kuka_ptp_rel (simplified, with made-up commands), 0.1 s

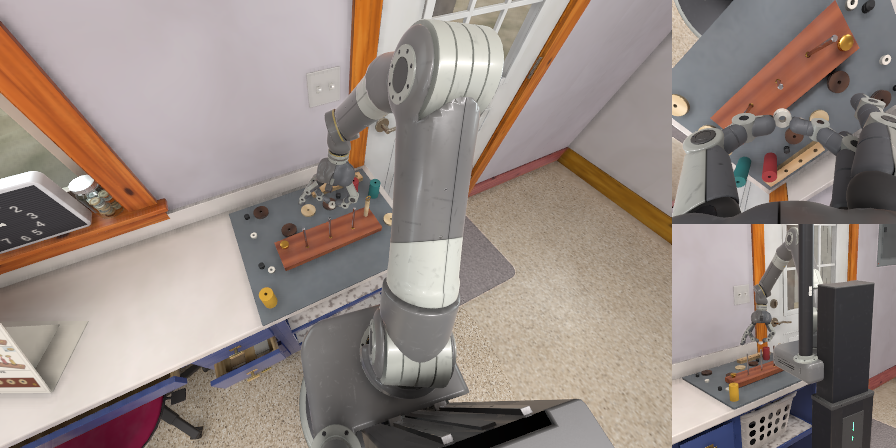R joints 18 31 18 108 -17 56 -74, 553 9 971, -9 14 -99, 53 85 7, 17, tips 0 -23 158, 30 95 176, 0 17 161, -30 95 176. Torso joints 804. Base. Head -15 56. Camera 9 138 1662, 55 -14 -82, -25 -97 0

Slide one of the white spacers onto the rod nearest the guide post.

PTP_REL {A1 1.91, A2 -0.30, A3 -0.60, A4 -0.04, A5 0.59, A6 0.46, A7 -0.85}
GRIP(1.9)
